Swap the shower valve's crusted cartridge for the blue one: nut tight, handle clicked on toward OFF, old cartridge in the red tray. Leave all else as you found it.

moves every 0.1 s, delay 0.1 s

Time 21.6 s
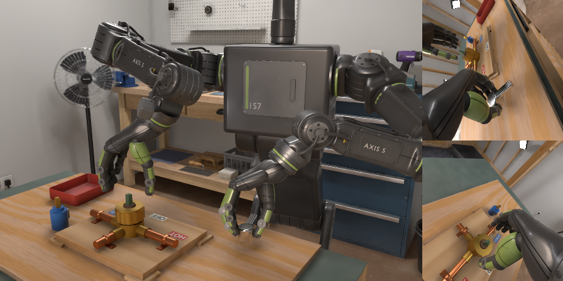C515 R459572423500600500410499544072t515503625i521591625m504590625r488591622l473592608e450505476 L515590415489594468595501469025t516472624i521431625m504433625r488437622l472435609e615561424

R499514501499528500500e512512488 Lt501482495m500503500
R499519502500517500500e505518491
R499520502500507500500e502515494
R500517502e501510497
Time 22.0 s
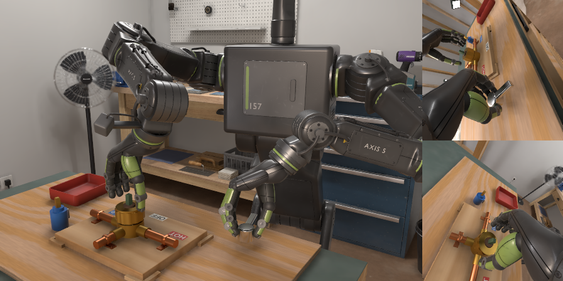C515 R459578423499600500432499573072t515503625i521591625m504590625r488591622l473592608e453509472 L515590415489594468595501469025t515472624i521431625m504433626r488437622l472435609e615561424

R500511501
R501505501 Lm501505499
hold
hold
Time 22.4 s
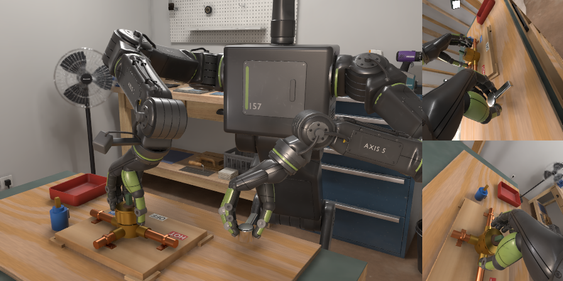C515 R459584423499600500433500574072t515503625i521591625m504590625r488591622l473592608e454512471 L515590415489594468595501469025t515472624i521431625m504433626r488437622l472435609e615562424

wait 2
R499499502
hold
R499499502
hold
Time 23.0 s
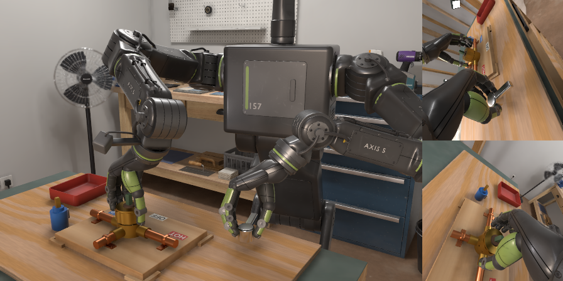C515 R459584423499600500433500574072t515503625i521591625m504590625r488591622l473592608e453512472 L515590415489594468595501469025t515472624i521431625m505433626r488437622l472435609e615562424

hold
Rt500503500i500497500m500496500r500497500l500496501
Rt500504500i500495500m500495500r500495500l500493501 Lt503482494
Rt500504500m500495500r500495500l500493501
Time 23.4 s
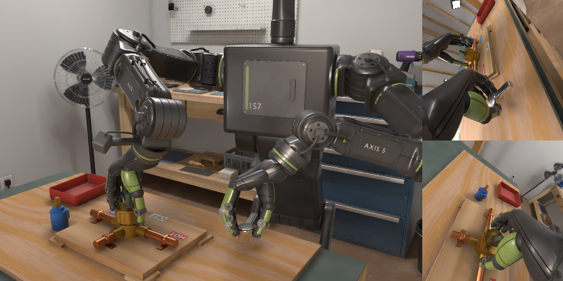C515 R458584423499600500433500574069t515504625i521589625m504588625r488590622l473589609e453512472 L515590415489594468595501469025t515472624i521431625m505433626r488437622l472435609e615562424

Rt500504500i500495500m500495500r500495500l500495500
Rt500504500i500495500m500495500r500495500l500495500
Rt500504500i500495500m500495500r500495500l500496500
Rt500504500i500495500m500495500r500495500l500496500
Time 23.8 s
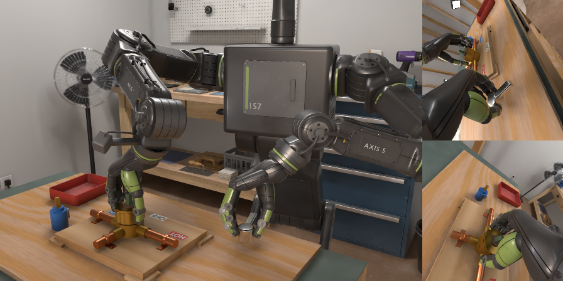C515 R458584423499600500433500574058t515509625i521583625m504582625r488583622l473581609e453512472 L515590415489594468595501469024t516472624i521431625m505433626r488437622l472435609e615562424

Rt500504500i500495500m500499500r500495500l500496500
Rt500504500i500495500r500495500l500496500
Rt500499500i500495500r500495500l500496500
Rt501515498i500493499m500495499l500499500
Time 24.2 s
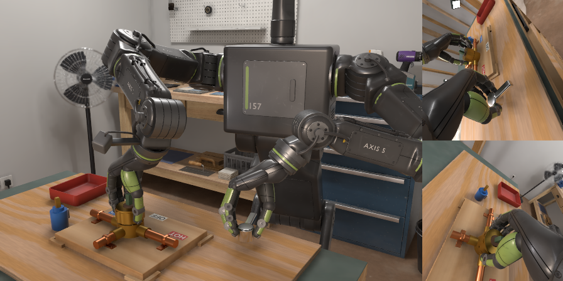C515 R458584423499600500433500574053t515512625i521578626m504581626r488577622l473577609e453512472 L515590415489594468595501469024t516472624i521431625m505433626r488437622l472435609e615562424

Rt503534492i500483497m500489498
Rt505550482i499474493m500484496
R500499502500498499500t504549482i499473493
R500499504500495499500t504550480i499470491m501480495r500496500l500497500
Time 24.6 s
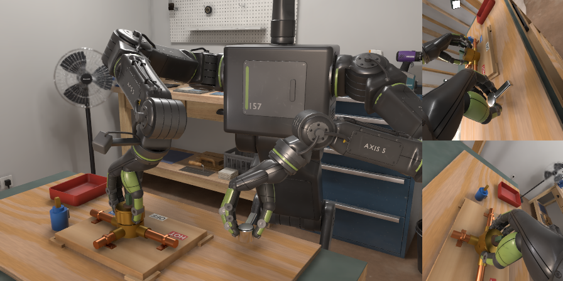C515 R459584423499600500432500574048t516516624i521577625m504580625r488575622l473576609e453512472 L515590415489594468595501469024t516472624i521431625m505433626r488437622l472435609e615562424

R500499504500491499500i499469491r500492498l500496500
R500499503500488499500
R501499503500485500500r501494499
R501499502500482500500
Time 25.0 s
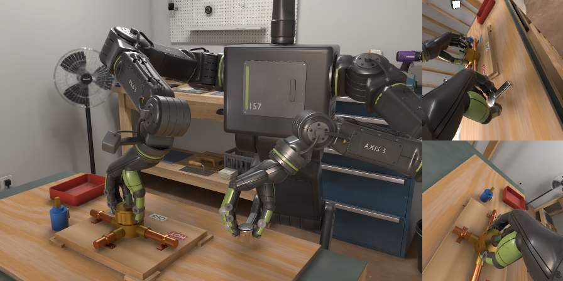C515 R459584423501600500422501563047t518515625i522576625m504579625r487571621l473572609e452511473 L515590415489594468595501469024t516472624i521431625m505433626r488437622l472435609e616562424

R501499502500481500500t500551479
R501499502500482500500
R500499502500484500500
R500499503500487500500e498494503
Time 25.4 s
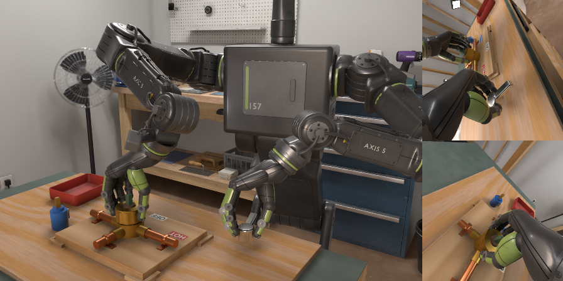C515 R459584423501600500407501537047t518515625i522576625m504579625r488571621l473572609e449508476 L515590415489594468595501469024t516472624i521431625m505433626r488437622l472435609e615562424

R500499503500492500500
hold
R500499503501499500500t499551479r501495499
hold
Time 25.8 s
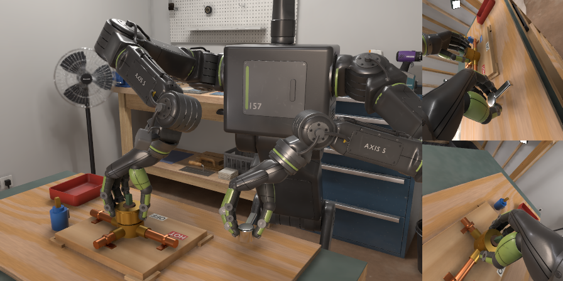C515 R459584423500600500405500531047t518515625i522576625m504579625r488571622l473572609e449506477 L515590415489594468595501469024t516472624i521431625m505433626r488437622l472435609e616561424

R500499503500499500500t498550480i498471492 Lt502483495m500505498
R500499503500491500500t497545484i498474493m500483496
R501499503500480500500t496541486i499476494m500485496r500496499
R501499503500467500500t496539488i499478495
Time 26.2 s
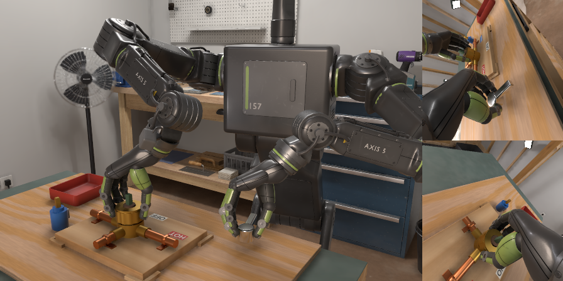C515 R459584422500600500401500516048t517515625i521576625m504579626r488571622l473572609e447505478 L515590415489594468595501469024t516472624i521431625m504433626r488437622l472435609e616561424

R501499503500455500500t496537489r501496499e480490522
R501499504500449500500t496536489i499480495m501486496
R501499505500448500500t496536490m501486497r501496499e473494533
R501499505500448500500t496535490i499481496e468506538
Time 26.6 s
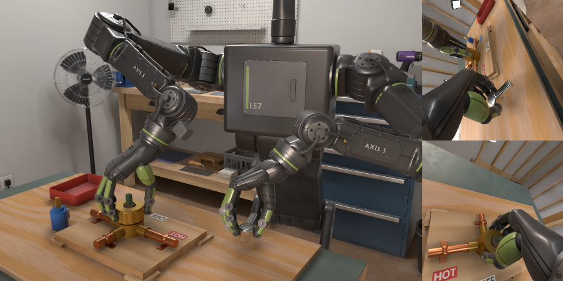C515 R460584423501600500410501456048t515514624i522576625m504579626r488572622l473572609e440502486 L515590415489594468595501469024t516472624i521431625m504433626r488437622l472435609e616561424

R501499505500449500500e467513541
R500499505499450500500t498534491m500487497r501496499e473512539
R499499505499450500500e480507535
R498499504500457501500r501496499e488503524
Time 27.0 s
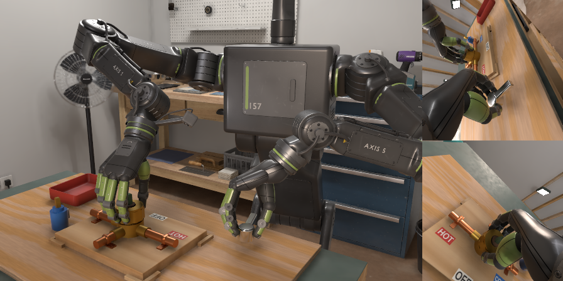C515 R461584423501600500466501406048t514514624i522576626m505580626r488572622l473572609e427505503 L515590415489594468595501469024t516472624i521431625m504433626r488437622l472435609e616562424

R498499503500466500500e493500516
R498499503500471500500
R497499503499472500500e495508508
R497499502499472500500e491522508
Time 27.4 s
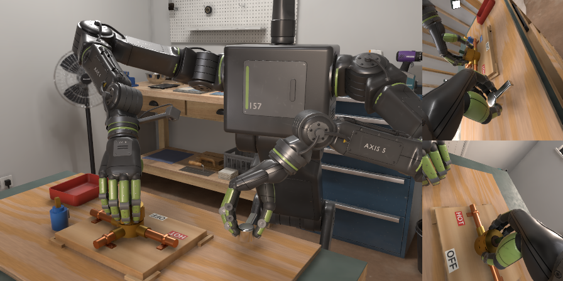C515 R461584424501600500523500403048t514514624i522576626m505580626r488572622l473572609e423507511 L515590415489594468595501469024t516472624i521431625m504433626r488437622l472435609e615562424

R496499502500472500500t499533492i498482496r501496499
R496499501500472500500
R496499501499469501500
R496499502499465500500
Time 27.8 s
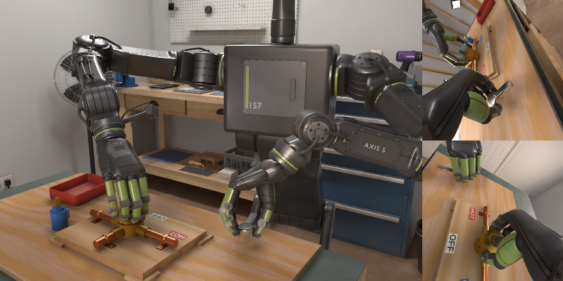C515 R461584425500600501562500422048t514514624i521576626m505580626r488572621l473572609e421517512 L515590415489594468595501469024t516472624i521431625m504433626r488437622l472435609e615561424

R496499501500461500500
R496499501500456500500
R496499500499451500500e517512463
R496499500499449500500e523507457
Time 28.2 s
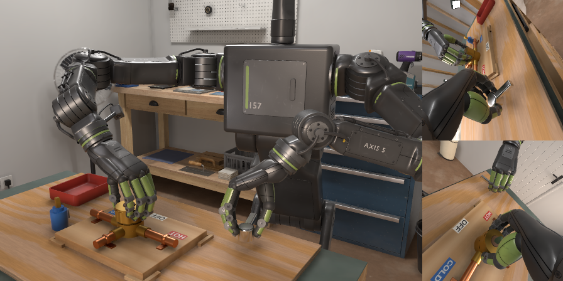C515 R460584426501600501594500467048t514515624i521576626m505580626r488573621l473572609e423524505 L515590415489594468595501469024t516472624i521431625m504433626r488437622l472435609e615561424

R497499499499449500500e528506457
R498499499500449501500t500533492r500497499
R498499499500450501500
R499499499500457500500e533500467
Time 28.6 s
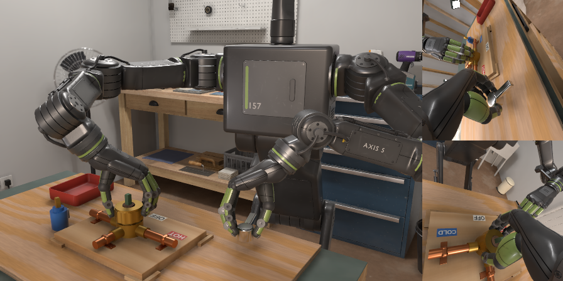C515 R459584425500600500591500542048t514515624i521576626m504580626r488573621l473572609e434527487 L515590415489594468595500469024t516472624i521431625m504433626r488437622l472435609e615561424

R500499499500468500500
R501499500500481500500
hold
hold
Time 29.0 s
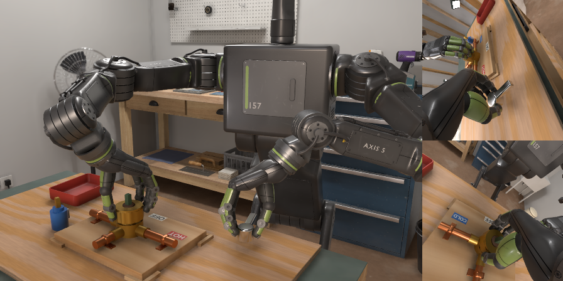C515 R458584425501600500567499574048t514514624i521576626m504579626r487573621l473572609e444527477 L515590415489594468595501469024t516472624i521431625m504433626r488437622l472435609e615561424

Rt501529494i499484497m500488498r501498500
R502499500499501500500t500512498i500493499m500495499r500499500
R502499500499502500500t500499500i500501500m500501500r500501500l500501500
R502499500500504500500t500497500i500503500m500503500r500503500l500503500
R502499501500513500500t500496500i499505500m500505500r500505500l500505500
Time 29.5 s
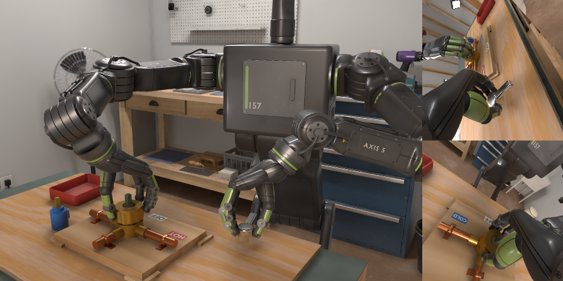C515 R458584425501600500568500573052t515512624i522578626m504581626r487573621l473572609e443527477 L515590415489594468595501469024t516472624i521431625m504433626r488437622l472435609e615561424

R502499501500524500500t500490500i499511500m500511500r500514500l500517500
R501499502500536500500t500492500i499510500m500506500e476499524 Le499501500
R501499503500546500500t500497500i500505500m500502500
R501498503499552500500e467496542 Le499501500
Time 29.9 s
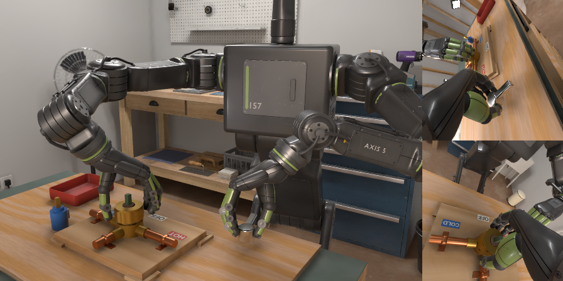C515 R459584425500600500593500537070t515504625i521589626m504589626r487587622l472589609e433527488 L515590415489594468595501469024t516472624i521431625m504433626r488437622l472435609e616562424

R502498502499553500500t500502500m500498499
R502498501500553499500i500499500e476492542
R503499500500551499500
R503499500499545500500
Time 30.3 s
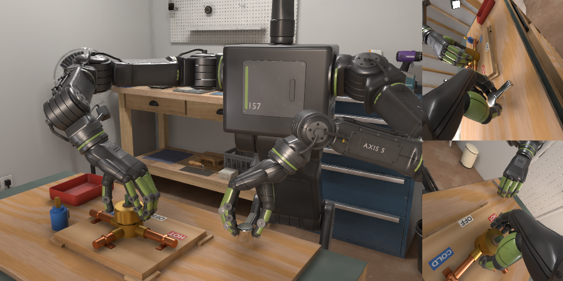C515 R459584425500600501595500468067t515506624i521588626m504587625r487588621l473589609e424524502 L515590415489594468595501469024t516472624i521431625m504433626r488437622l472435609e615562424

R503498500499539500500e494478521
R502499500500536500500
R502499500500533500500e503472505
R502499500500529499500
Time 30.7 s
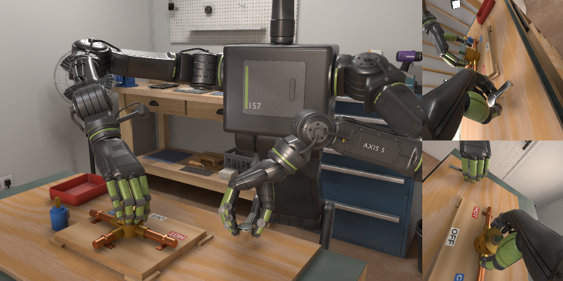C515 R460584425500600501558501418067t515506624i521588626m504587625r487588621l473589609e421515512 L515589415489594468595501469024t516472624i521431625m504433626r488437622l472435609e615562424

R502498500500527499500e503487500
R502499500500529500500e499503500
R501499500500532500500e498515496 Lt501483495
R500498499500535500500e498521493
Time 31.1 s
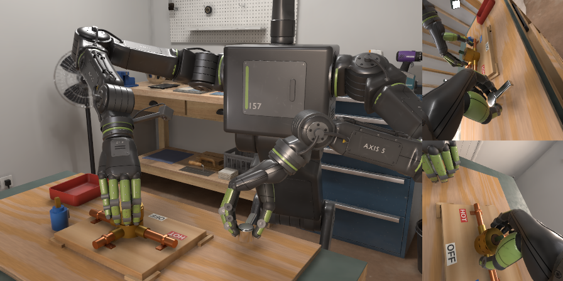C515 R460584425500600501518501402067t515506624i521588626m504587625r487588621l473589609e422510512 L515590415489594468595501469024t516472624i521431625m504433626r488437622l472435609e615562424

R500498498499539500500e503519484
R500499498500546500500
R500498498500550500500
R500499498500552500500e523497458
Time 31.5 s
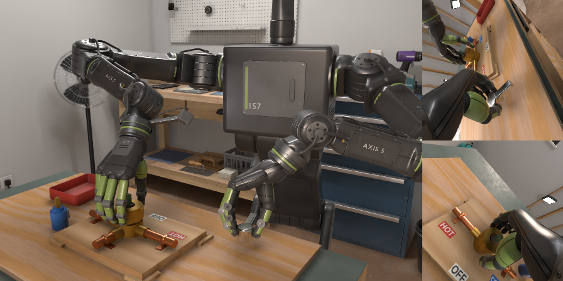C515 R460584424501600500459501409067t515506624i521588626m504587625r487588621l473589609e423517506 L515590415489594468595500469024t516472624i521432625m504433626r488437622l472435609e615562424

R500499499501552500500
R500499500501552501500e530496459
R499500501501553500500
R499499501501553500500e530498468
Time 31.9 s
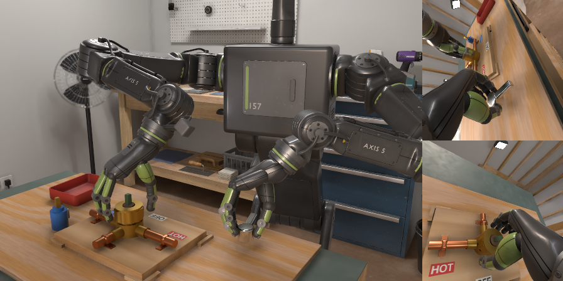C515 R459584423501600499403500474067t515506624i521588626m504587625r487588621l473589609e437517485 L515590415489594468595500469024t516472624i521432625m504433626r488437622l472435609e615562424

R499500502501553500500e533491470
R499498501501551500500e532488475
R499499502501546500500e529490480
R499498502500537500500e522492486
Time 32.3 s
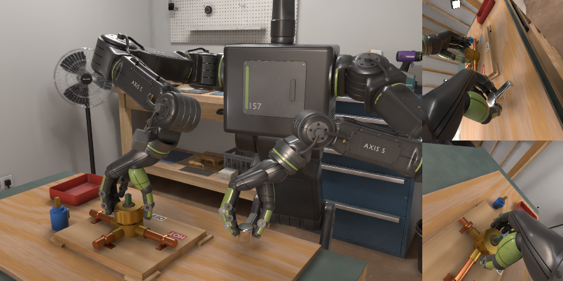C515 R459584423501600500414501551067t515506624i521588626m504587625r487588621l473589609e450512474 L515590415489594468595501469024t516472624i521432625m504433626r488437622l472435609e615562424

R499498502500524500500
R499498501500510500500
hold
hold
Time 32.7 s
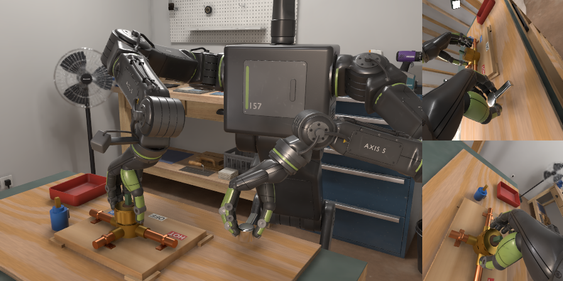C515 R458584423500600500433500574067t515506624i521588626m504587625r487588621l473589609e453512472 L515590415489594468595501469024t516472624i521432625m504433626r488437622l472435609e615562424

hold
Rt500504500i500496500m500495500r500495500l500497500
Rl500497500
Rt500504500i500496500m500495500r500495500l500499499
Rt500504500i500496500m500495500r500495500l499502499
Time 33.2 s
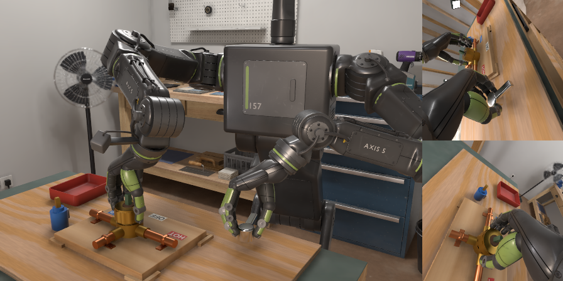C515 R459584423501600500433500574061t515508624i521585626m504583625r487584621l473584611e453512472 L515590415489594468595501469024t516472624i521432625m504433626r488437622l472435609e615562424

Rt500504500i500496500m500495500r500495500l499503498
Rt500504500i500496500m500495500r500495500l499505498
Rt500499500i500495500m500501500r500495500l499508498
Ri500495500m500501500r500495500
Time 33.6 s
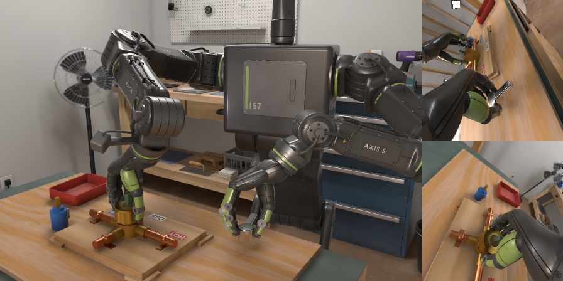C515 R458584423501600500433500574053t515511625i521580626m504579625r487578621l474583611e453512472 L515590415489594468595501469024t516472624i521432625m504433626r488437622l472435609e615562424

Rt500505500i500498500m500498500r500497500
Rt501518498i500492499m500494499
R501499501t502529494i500486497m500491498l500499500
Rt502532493i500483497m500491498
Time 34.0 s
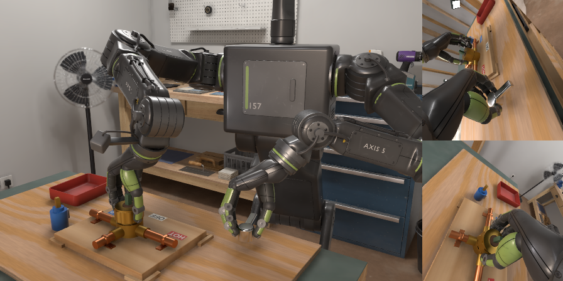C515 R458584423501600500433500574051t515512625i521579626m504579625r487574621l472590609e453512472 L515590415489594468595501469024t516472624i521432625m504433626r488437622l472435609e615562424

R500499501500495500500t502532492i500481496m500488497r500499500
R500499501499484500500i499480496r500497500l500498500
R500499501499470501500
R500499501499458501500e489485512
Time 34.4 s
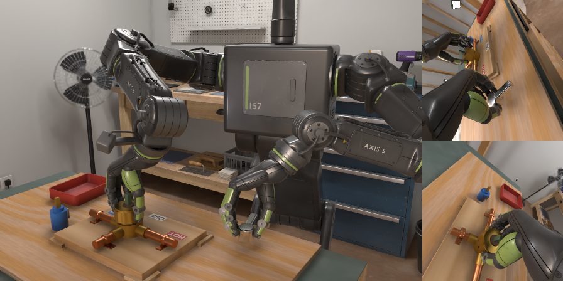C515 R459584423500600500421500561049t516515624i521578625m504579625r487572621l473587609e451510474 L515590415489594468595501469024t516472624i521432625m504433626r488437622l472435609e615562424

R501499501500451500500l500498500
R501499501500448500500e481484522
R501499501500448500500
R501499502500448500500
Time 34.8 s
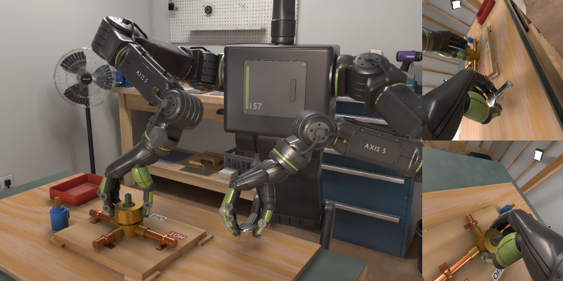C515 R459584423500600500400500500049t516514624i521578625m504579625r487572622l473585609e445504481 L515590415489594468595501469024t516472624i521432625m504433626r488437622l472435609e615562424

R502499502500448500500t500531492l500498500e472496533
R502499503500449500500e469507537
R501499503500448500500
R501499503499448500500r500496499l500499500
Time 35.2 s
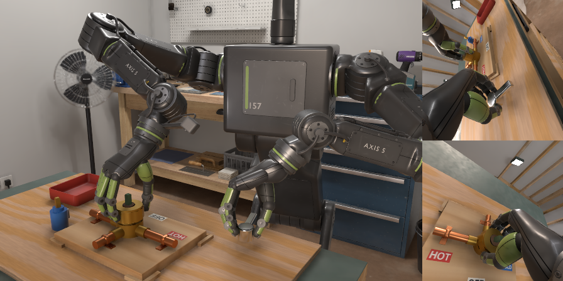C515 R460584423500600500438500422049t515515624i521579625m504579625r487572622l472583609e429504500 L515590415489594468595501469024t516472624i521432625m504433626r488437622l472435609e615562424

R501499503499453500500e483505531
R500499503500462500500
R500499503500468500500
R500499503500471500500m501487497l500499500
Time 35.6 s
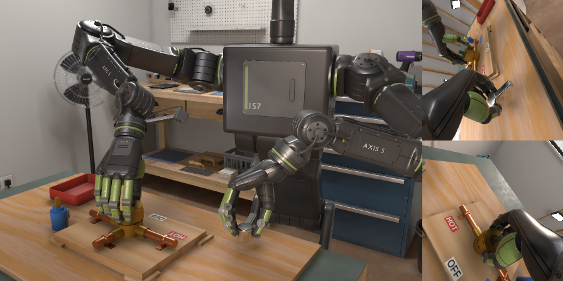C515 R460584424500600500493500400049t515515624i521579625m504579625r487571621l472582609e424505509 L515590415489594468595501469024t516472624i521432625m504433626r488437622l472435609e615562424

R500499503500473500500e495509506
R499499502500474500500e492523505
R499499502501474500500
R499499502501473499500t501531493l500499500
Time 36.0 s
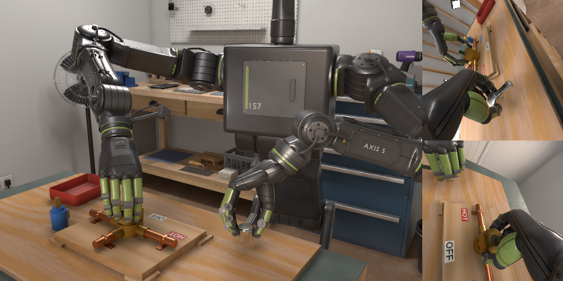C515 R460584424499600499541500409049t515515624i521579625m504579625r487571621l472581609e421512513 L515590415489594468595501469024t516472624i521432625m504433626r488437622l472435609e615562424

R499499502501470499500
R499499503501466500500
R498499503501462500500
R498500503501456499500l500498500e511517471
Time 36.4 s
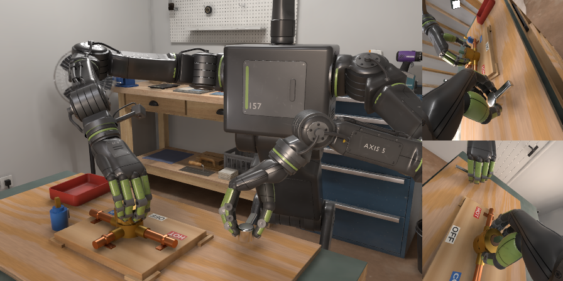C515 R460584425499600499574500433049t514515624i521579625m504579625r487571621l472581609e421520510 L515590415489594468595501469024t516472624i521432625m504433626r488437622l472435609e615562424

R498500502501450499500
R497500502501448500500e525508454
R498500502501447500500
R498500501502447501500r501496499l500498500
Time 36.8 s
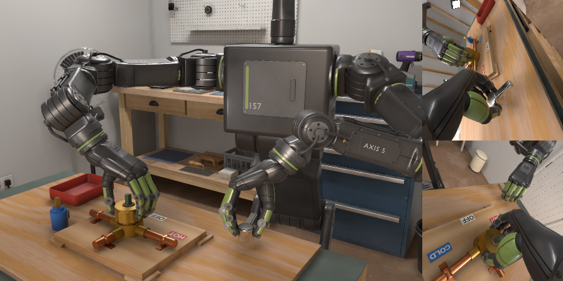C515 R459584425500600498600500500049t514515624i521579625m504579625r487571621l472579609e428525495 L515590415489594468595501469024t516472624i521432625m504433626r488437622l472435609e615562424

R498499501502450501500
R498499501502460500500e532501469
R499499501501472500500l500498500
R499499502500486501500
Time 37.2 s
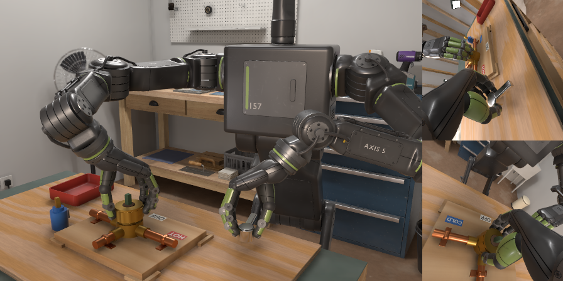C515 R459583424500600499575500566049t514515624i521578625m504579625r487571621l472577609e441527479 L515590415489594468595501469024t516472624i521432625m504433626r488437622l472435609e615562424

hold
R500499502501499500500t503531492l501498500
hold
hold
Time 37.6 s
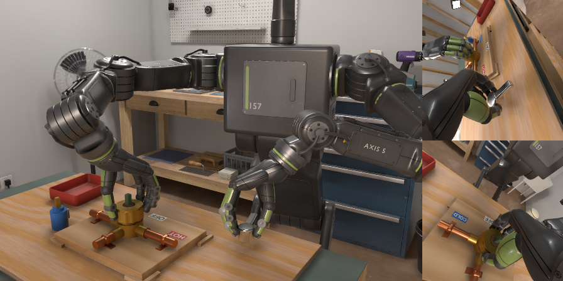C515 R458583424500600500565500576049t514514624i521578625m504579625r487571621l473575609e444526476 L515590415489594468595501469024t516472624i521432625m504433626r488437622l472435609e615562424

R500499502500502500500t502523496i500486498m500491498r500498500l500499500
R500499502500503500500t500507500i500496500m500497500r500499500l499500500
R499500502500503500500t500499500i500501500m500501500r500501500l500502500
R499500502500504500500t500497500i500504500m500503500r500503500l500505500
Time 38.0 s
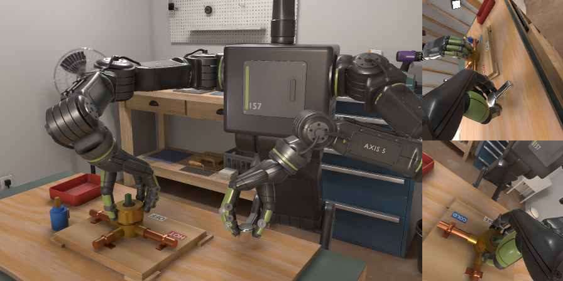C515 R458583425500600500567500574050t513514624i521578626m504579625r487571622l473574609e444526477 L515590415489594468595501469024t516472624i521432625m504433626r488437622l472435609e615562424

R500500502500512500500t501494500i500505500m500505500r500507500l500508500
R501499502499523500500t502490500i500510500m500510500r501516500l500514500e485499514
R502499502499537500500t501494500i500506500m500506500
R502498502499547500500t501498500m500502500r500508500e469498534 Le499501500
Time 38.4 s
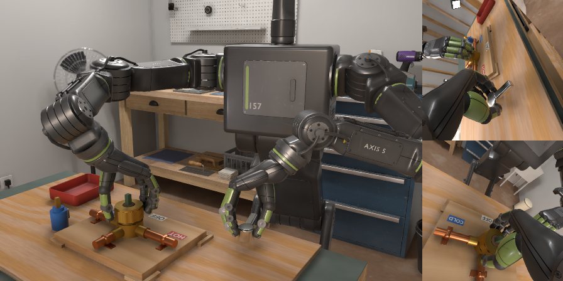C515 R458584425499600500584501554067t514505624i521587626m504588626r488584622l472588610e437526484 L515590415489594468595501469024t516472624i521432625m504433626r488437622l472435609e615562424

R502499502500551499500t500502500
R502498502499552499500e471496543
R503498501499553499500
R503498500499552499500e481488540
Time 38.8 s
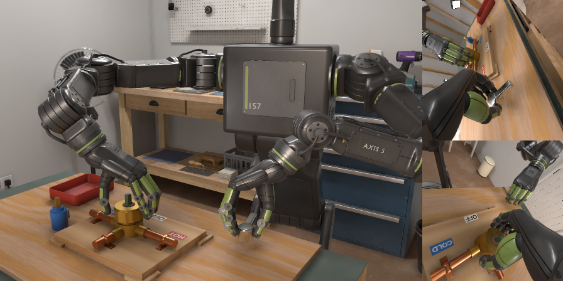C515 R459584425499600500598501480067t515506624i521588626m504588626r487588622l473589609e424524502 L515590415489594468595501469024t516472624i521432625m504433626r488437622l472435609e615562424

R503498500499546499500
R503498500499540499500e495477519
R503499500500536500500
R502498499500533500500
